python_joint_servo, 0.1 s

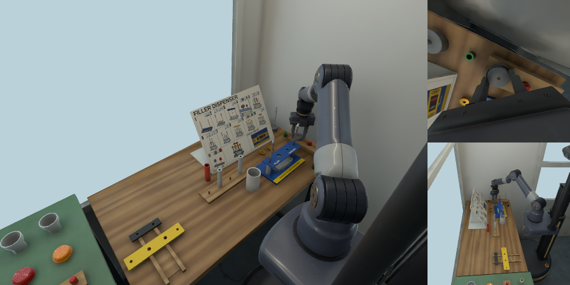R joints 50 64 55 0 61 -2, 443 -455 57, 0 0 -100, -74 -67 0, 46. Torso joints 527. Base. Camera -45 483 778, 62 -49 -62, -64 -77 -3
arm.servo_j([0.870, 1.116, 0.957, -0.005, 1.066, -0.027])
arm.gripper.move(0.046)
torso.move(0.527)
base.move(0.000, 0.000, 0.000)

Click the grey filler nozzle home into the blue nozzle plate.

arm.servo_j([0.869, 1.095, 0.957, -0.005, 1.088, -0.026])
arm.gripper.move(0.042)
